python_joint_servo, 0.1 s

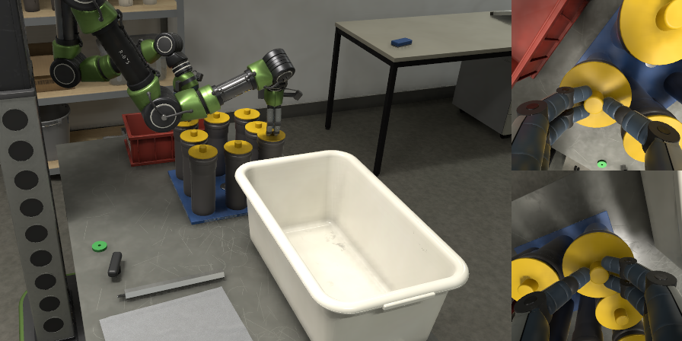R joints 1 20 92 38 -98 114, 596 -168 264, 0 -2 -100, -27 -96 2, 11, tips 0 -14 145, 12 14 146, -12 14 146. L joints -26 -11 125 18 -80 153, 381 42 241, -2 3 -100, 56 -83 -4, 10, tips 0 13 144, 12 -14 146, -12 -14 146. Torso joints 715. Base. Camera -24 -1627 1038, 32 80 -50, 94 -35 4
right.servo_j([0.021, 0.350, 1.601, 0.660, -1.715, 1.996])
right.gripper.move(0.011)
right.move_thumb(0.000, -0.014, 0.145)
right.move_index(0.012, 0.014, 0.146)
right.move_middle(-0.012, 0.014, 0.146)
left.servo_j([-0.453, -0.194, 2.185, 0.310, -1.404, 2.663])
left.gripper.move(0.010)
left.move_thumb(0.000, 0.013, 0.144)
left.move_index(0.012, -0.014, 0.146)
left.move_middle(-0.012, -0.014, 0.146)
torso.move(0.715)
base.move(0.000, 0.000, 0.000)

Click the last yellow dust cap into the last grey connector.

right.servo_j([0.026, 0.336, 1.555, 0.667, -1.669, 1.959])
right.gripper.move(0.000)
right.move_thumb(0.000, -0.003, 0.140)
right.move_index(0.012, 0.004, 0.142)
right.move_middle(-0.012, 0.002, 0.141)
left.gripper.move(0.000)
left.move_thumb(0.000, -0.006, 0.135)
left.move_index(0.012, 0.006, 0.137)
left.move_middle(-0.012, 0.004, 0.138)
